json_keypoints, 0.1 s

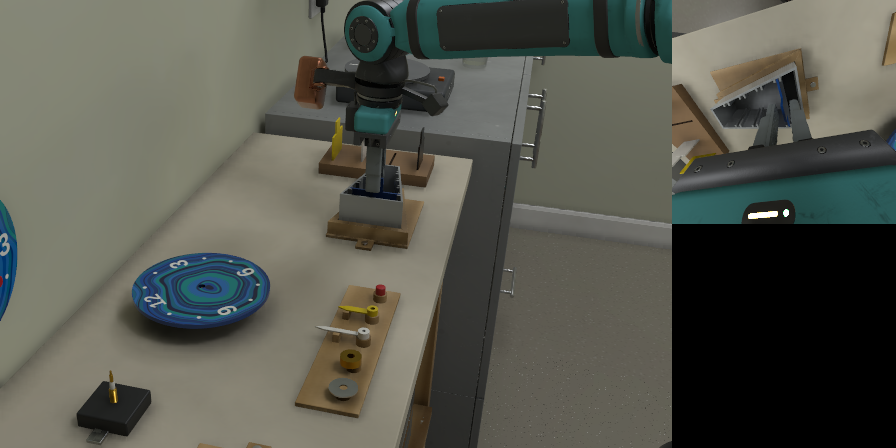R 584 71 84, 0 0 -100, -55 83 0, 18. Camera -171 854 568, 65 -61 -46, -67 -74 3
{"arm": {"points": [583.9, 71.5, 204.3, 594.2, 55.4, 84.4, 573.3, 86.8, 84.3]}}

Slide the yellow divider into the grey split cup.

{"arm": {"points": [586.3, 70.0, 221.2, 596.4, 53.8, 101.3, 575.8, 85.4, 101.2]}}
